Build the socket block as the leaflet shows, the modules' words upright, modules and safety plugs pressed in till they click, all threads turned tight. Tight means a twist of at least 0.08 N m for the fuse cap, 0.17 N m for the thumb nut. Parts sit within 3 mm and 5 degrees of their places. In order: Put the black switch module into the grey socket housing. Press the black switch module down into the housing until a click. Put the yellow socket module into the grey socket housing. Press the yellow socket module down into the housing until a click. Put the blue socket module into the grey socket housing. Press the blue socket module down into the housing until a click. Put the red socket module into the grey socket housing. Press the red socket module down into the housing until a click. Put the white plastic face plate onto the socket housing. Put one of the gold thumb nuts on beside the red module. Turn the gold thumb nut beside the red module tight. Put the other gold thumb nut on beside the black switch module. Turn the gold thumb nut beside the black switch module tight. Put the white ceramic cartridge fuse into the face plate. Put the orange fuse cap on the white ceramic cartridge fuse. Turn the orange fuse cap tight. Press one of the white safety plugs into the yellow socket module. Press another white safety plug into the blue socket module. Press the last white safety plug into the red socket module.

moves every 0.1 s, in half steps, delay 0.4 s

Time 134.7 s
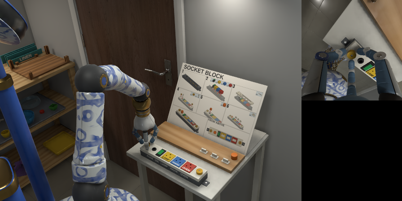C531 R478717522501600500594499465033t500476646i521512646m478512647e448608462

R500498500500382500500
R501500498500382500500
R500500500500382500500
R500500500500382500500
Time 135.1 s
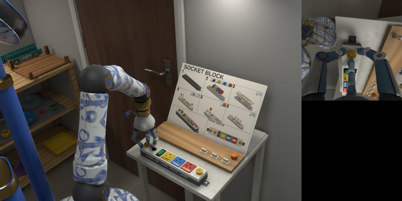C531 R478717522501600501592499538033t500476646i521512646m478512647e452608461

R500500500500382500500
R500500500500380500500
R500498500500380500500
R500498500500382500500
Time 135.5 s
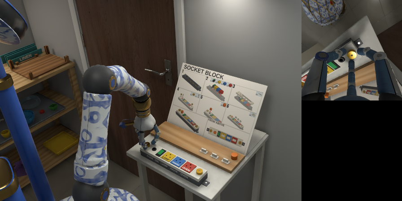C531 R478717522501600501521499598033t500476646i521512646m478512647e455608459

R500500500500382500500
R500502500500382500500
R498500499500382500500
R500500500500382500500
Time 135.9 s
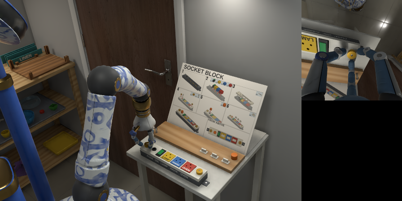C531 R478717522501600501439500579033t500476646i521512646m478512647e458608458

R500500500500382500500
R500502500500380500500t500503500i497499500m504499500e517504495
R501504498500380500500t500504500i496498500m505498500
R498504499500396500500t500504500
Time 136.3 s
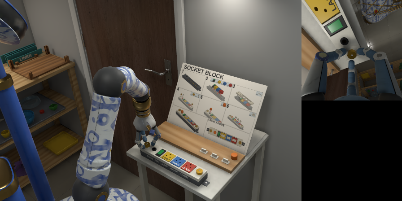C531 R478717522500600501400500506033t500476646i521512646m478512647e463609456

R500502500500440500500t500504500i496498500m504498500
R500502500502478501500t500504500i496498500m504497500
Rt500504500i496498500m504497500
R501500498500502500500t500502500i501500500m500500499
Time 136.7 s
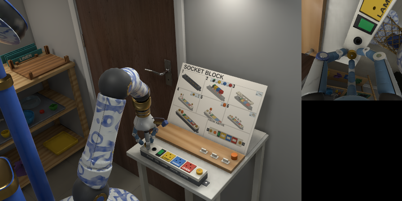C531 R478718522501600500424501436030t500477646i520512646m480511647e467610455

Rt500503498i495497497m506497497
Rt500507496i490494494m511494494
R500500500500508500500t500510495i486492492m515492492
R500500500500532500500i487493494
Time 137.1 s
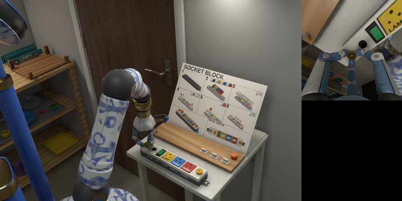C531 R478718522500600501454501411021t500482647i516510647m483509647e469610455

R500498500500562500500
R501498498500592500500m513492493
R501500498500610500500
R501500498498616499500
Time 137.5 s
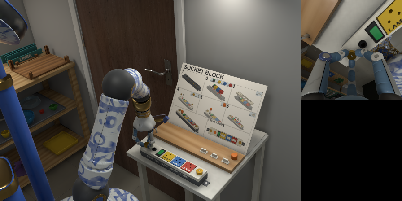C531 R478718522500600500451500413019t500483646i515509646m484509646e469610455

R500498500498618499500
R500498500500618500500
R501500498500618500500
R501500498500620500500
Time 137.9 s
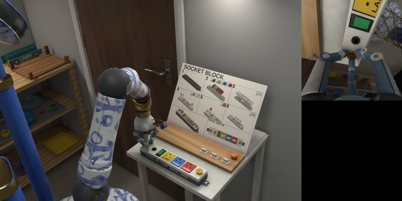C531 R478718522500600501410501456019t500483646i515508646m485509646e465609456

R500498500500620500500
R500498500500620500500
R500500500500618500500
R500500500500618500500
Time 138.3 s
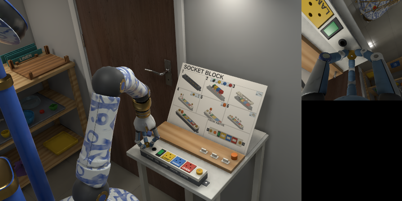C531 R478718522500600501408500539019t500483646i515508646m485509646e461609458

R500500500500618500500
R500500500498618499500
R500498500498620499500
R500500500500620500500i486495493m512492494
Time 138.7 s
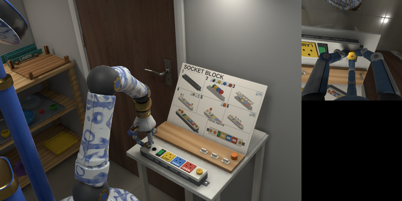C531 R478718522500600501470499595019t500483646i516508646m485509646e457608459

R500500500500618500500
R500498500500618500500
R500500500500618500500
R500500500500618500500
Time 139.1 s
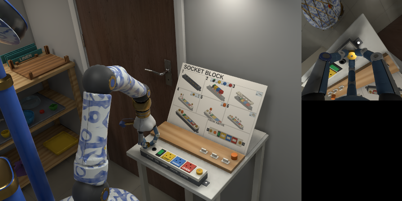C531 R478718522501600500553499585019t500483646i516508646m485509646e454608461

R500500500500618500500
R500500500500620500500
R500500500500620500500
R502500501498618499500
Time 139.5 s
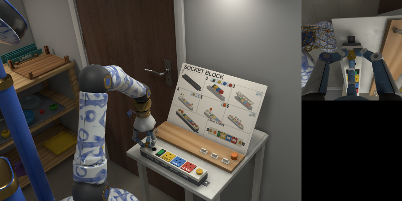C531 R478718522500600501599500516019t500483646i515508646m485509646e450608462

R502498501498618499500t500507497i491496496m508494496
R502498501501618498500t500502499i498499499m502499499
R502500501501604498500t500499500i501500500m500501500
R501500498500562500500t500498500i501501500m499500500
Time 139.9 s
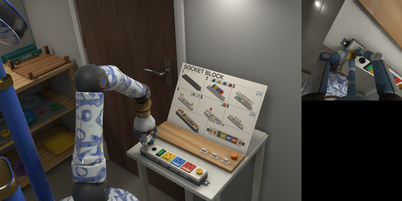C531 R478718522500600501576501435019t500483646i515508646m485509646e447608463

R500500500500522500500t500498500i502501500m498500500
Rt500498500i502502500
Rt500496500i503502500m496501500
Rt500497500
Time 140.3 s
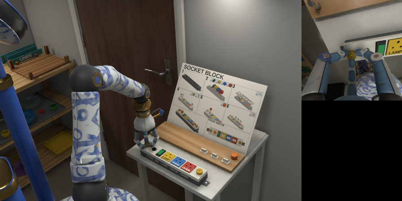C531 R478718522500600501504501400021t500482646i516509646m484510647e443609465

Rm496502500
R501498498500492500500
R501496498500468500500
R500494500500440500500i501501500
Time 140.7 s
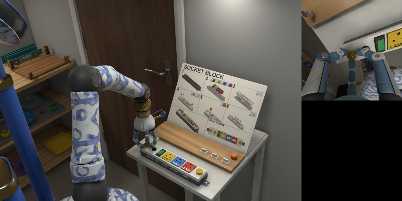C531 R478718522500600501495501400026t500479646i518510646m482511646e442609465

R500494500500412500500t500499500
R500498500500394500500i501501500e511498493
R500500500500386500500
R500500500500386500500
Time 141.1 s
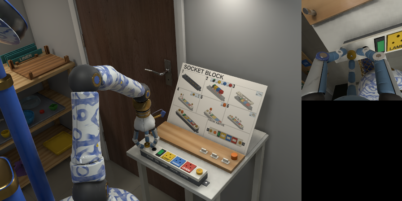C531 R478718522500600501504501400031t500477646i520511646m479512646e443609465

R500498500500386500500
R500500500500386500500
R500500500499386502500
R501500498499386502500
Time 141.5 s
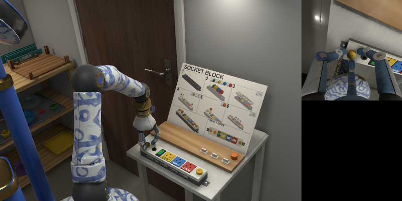C531 R478717522501600501569500427032t500476646i521512646m479513647e445608463

R500500500500386500500
R500500500502386501500
R500498500500386500500
R500498500500386500500
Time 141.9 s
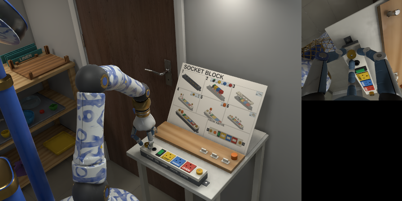C531 R478717522501600500600499502033t500476646i521512646m479513647e449608462

R500500500500386500500
R501500498500386500500
R500500500500386500500
R500500500500386500500
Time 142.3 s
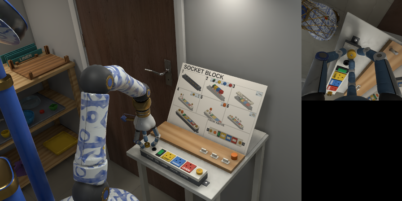C531 R478717522501600501574499568033t500476646i521512646m479513647e453608460

R500500500500386500500
R500500500499386502500
R500498500500386500500e510502497
R500500500500386500500
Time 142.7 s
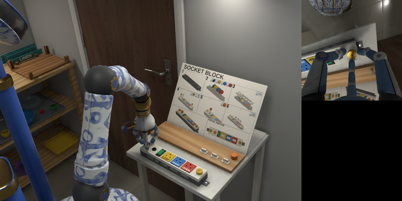C531 R478717522501600501500499600033t500476646i521512646m479513647e456608459

R498500499500386500500
R501500498500386500500
R500500500500388500500
R500502500500386500500t500503500i497498500m503498500
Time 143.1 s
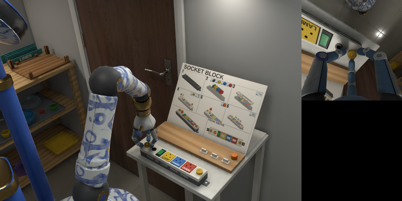C531 R478717522501600501419500559033t500476646i521512646m479513647e459608458

R500504500500386500500t500504500i496498500m504498500
R500504500500400500500t500504500i496498500m504498500
R500502500502440501500t500504500i496498500m504497500
Rt500504500i496498500m504497500
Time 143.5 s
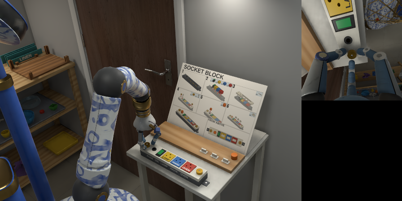C531 R478717522501600500400501491033t500476646i521512646m479513647e463609456

R498500499500498500500t500504500i496498500m504497500
Rt500501500i499499499m502499499
Rt500506497i492495495m509496495
R500502500500508500500t500512494i485491491m515492491
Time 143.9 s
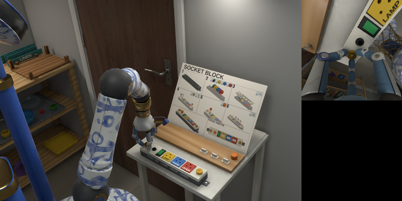C531 R478718522501600500435501424024t500480646i517510646m482510647e467610455

R500500500500532500500t500515492i481489489m519490489
R501500498500560500500
R501500498500584500500m517490490
R501498498500598500500i482491490
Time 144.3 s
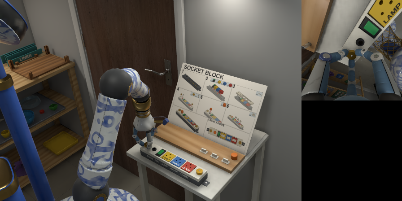C531 R478718522501600500436501423021t500482647i516509647m483509647e467610455

R500498500500604500500
R500498500500604500500
R500498500500604500500
R500498500498604499500
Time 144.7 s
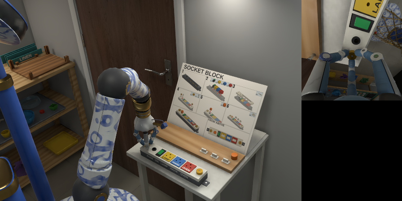C531 R478718522501600501412501453018t500483646i515508646m485508646e465610456

R500498500500604500500
R500498500500604500500
R500498500500604500500
R500498500500604500500
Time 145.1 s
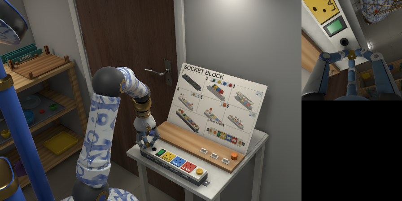C531 R478718522501600501404500526018t500483646i515508646m485508646e461609457

R500498500500604500500
R500498500500606500500
R500498500500604500500
R500498500500604500500
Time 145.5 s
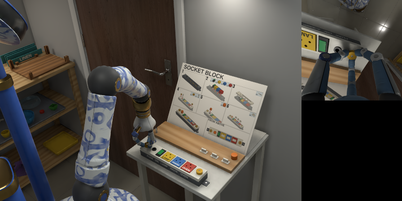C531 R478718522501600501448500585018t500483646i515508646m485508646e458608459

R500498500500604500500
R500498500500604500500
R500498500500604500500
R499498502500604500500i480493489m515489491
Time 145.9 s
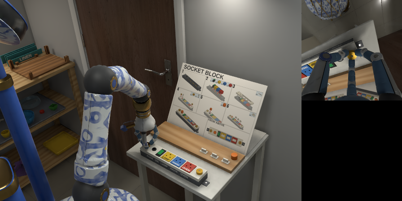C531 R478718522501600501521499598018t500483646i515508646m485508646e455608460

R500498503500600500500
R502498501500592500500i479497490m513486491
R501498498500584500500t500512494i481500492m510485492
R501498498498576499500t501513493i479502491m511481490
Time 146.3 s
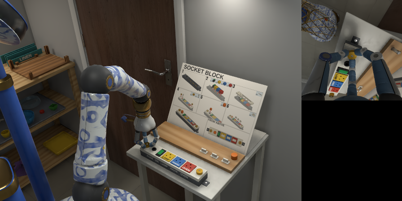C531 R478718522500600501582499557018t500483646i517506646m487510645e452608461

R501498498498568499500i479503491m510480490e482500506
R501498498500556500500i478504491m510478490
R501498496500538500500t501513494i478505491
R501498496500524500500t501513494m509476490
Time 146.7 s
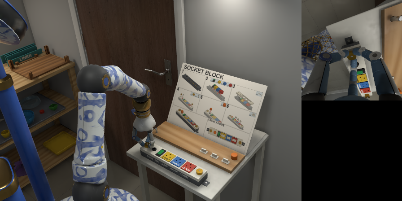C531 R478718522500600501600500501017t500484645i516502645m488513646e449608462

R500500500500496500500t501513494i477507491m508475490
hold
hold
hold
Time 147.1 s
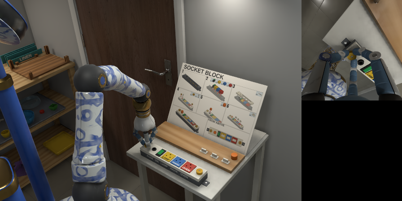C531 R478718522500600500590500455017t500484645i516502645m488514646e447609464

hold
R500500497500516500500t501514493i477506490m510476488
R501500498500530500500
R501500498500536500500
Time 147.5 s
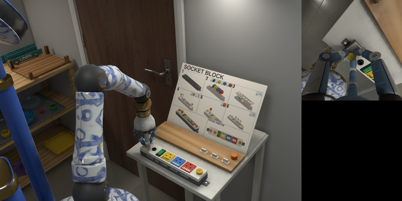C531 R478718522500600500591500458017t500484645i515503645m487513646e447609464

R501500498500534500500
R501500498500526500500
R500500497500516500500
R497500498500508500500t501515492i485496492
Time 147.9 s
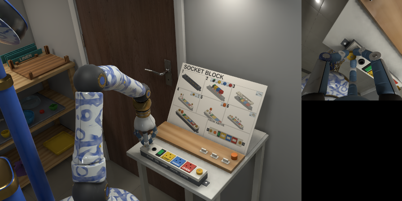C531 R478718522500600500586500449017t500484645i515503645m487513646e446609464

Rt501516492i492490495
Rt501516492i505489502m513478488
Rt501516492i506489502
R500500500t501517492i507488502m512479489
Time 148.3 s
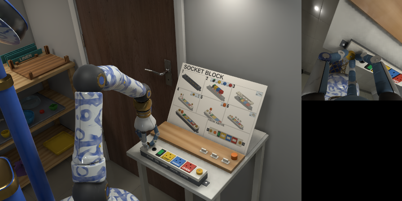C531 R479718522500600500576500435018t500482646i505515643m485510646e446609464

Ri507487501m512481489
hold
Rt500519491i508486501m511483490
Rt500516492i505492501m510486491
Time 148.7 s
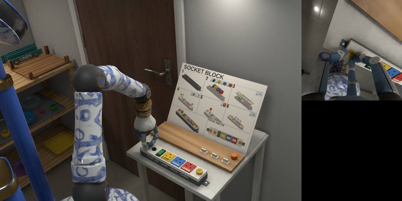C531 R479718522500600500575500434017t500481646i500514641m486508645e446609464

Rt500507497i501497500m504494497
Rt500499500i500501500m499500500
Ri501500500m499500500
Rt500498500i503501501m498500500
Rt500498500
Rt500495500i507502502m496501500
Rt500497500i515501504m495502500
Rt500499500i518502505m494503500
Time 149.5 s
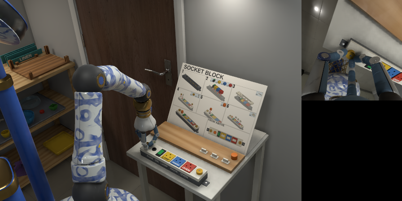C531 R479718522500600500575500434020t500479647i500514640m485509646e446609464

Ri519502505m497502501
R500498500500498500500i511497503
R498496499500478500500i503497501
R496492499500452500500i501496500
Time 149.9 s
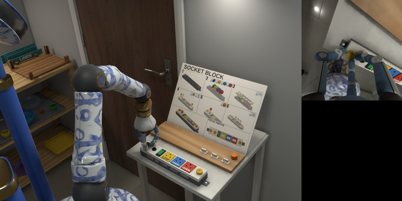C531 R479718522500600500575500434028t500475647i509516643m481511646e446609464

R496494499500438500500i499498500
R500500500500438500500t500503500i499498500m502499500
R501504498502438501500t500506500i496497500m505497500
R500504500502440501500i495497500
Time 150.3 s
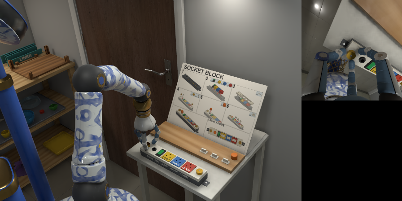C531 R478718522500600500582500442034t500475647i522514647m478512647e446609464

R500502500500458500500t500506500i495498500m505497500
Rt500506500i495498500m505497500
Rt500501500i495497500m505497500
Rt500500499i495497500m501500499
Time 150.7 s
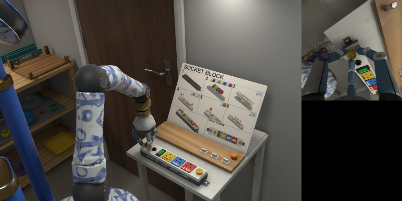C531 R478717522500600500598500479030t500478647i521512647m480511647e448608462

Rt500507497i493496497m508496496
R500502500500518500500t500514494i487493492m515492492
R501502498500540500500t500515493i486492491m516491491
R501500498500558500500t500513494
R502500501500564500500t500514493i483492491m515489491
